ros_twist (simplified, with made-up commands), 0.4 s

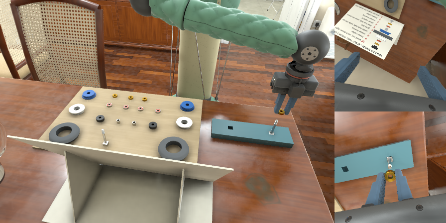R 832 206 127, 0 0 -100, 10 99 0, 20. L 934 76 512, 30 -33 -90, 5 94 -33, 110. Camera 1414 -126 578, -77 -5 -64, -7 100 1

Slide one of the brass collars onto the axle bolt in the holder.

right_twist: {linear: {x: 0.001, y: -0.003, z: -0.043}, angular: {x: 0.00, y: 0.00, z: 0.00}}
right_gripper: {position: 0.014}
left_twist: {linear: {x: 0.000, y: 0.000, z: 0.000}, angular: {x: 0.00, y: 0.00, z: 0.00}}
left_gripper: {position: 0.110}
